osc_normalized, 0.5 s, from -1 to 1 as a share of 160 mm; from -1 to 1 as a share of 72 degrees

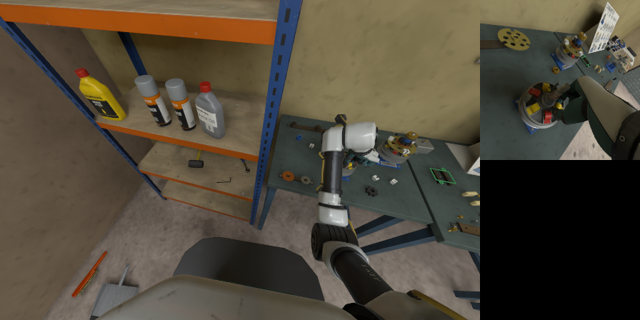R 522 -360 92, 5 3 -100, 39 -92 -1, 2, tips 17 36 125, 16 60 125, 7 46 63, -10 43 56, -22 41 51. Base. Head 9 51. Camera 81 8 604, 60 10 -79, 15 -99 -1

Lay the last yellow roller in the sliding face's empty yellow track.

[0.002, -0.003, 0.027, 0.004, -0.014, 0.001, 0.82, -0.001, -0.077, 0.015, -0.010, 0.083, 0.018, 0.000, 0.000, 0.000, 0.000, 0.000, 0.000, 0.000, 0.000, 0.000, 0.000, 0.000, 0.000, 0.000, 0.000]
